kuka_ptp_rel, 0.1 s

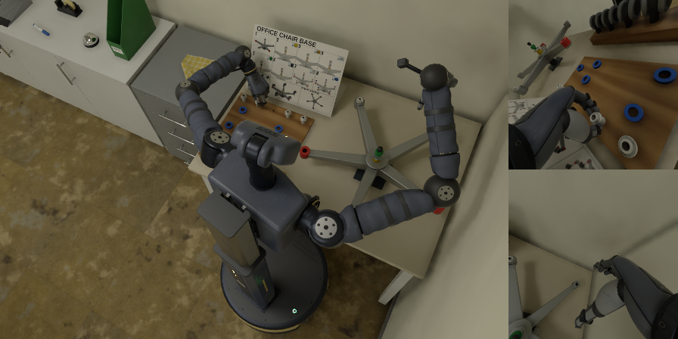R joints 107 38 -70 81 -107 95 -141, 620 -220 1175, 0 0 -100, 100 0 0, 96, tips 15 -12 123, 21 106 124, 4 106 125, -13 107 122, -28 104 102. L joints 64 67 -73 73 119 -89 -105, 463 422 806, -1 0 -100, 28 96 0, 21, tips 15 -30 124, 24 -65 125, 7 -66 125, -10 -40 65, -21 -39 59. Torso joints 618. Base. Camera -302 -423 2300, 29 37 -88, 65 -76 -11

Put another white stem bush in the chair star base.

L: PTP_REL {A1 0.25, A2 0.13, A3 0.14, A4 0.21, A5 0.00, A6 -0.28, A7 0.28}
L: GRIP(4.5)
L: SET_thumb({thumb_x -0.7, thumb_y 1.2, thumb_z 0.2})
L: SET_ring({ring_x 0.0, ring_y 0.0, ring_z -1.1})
L: SET_little({little_x 0.5, little_y 0.0, little_z -1.1})
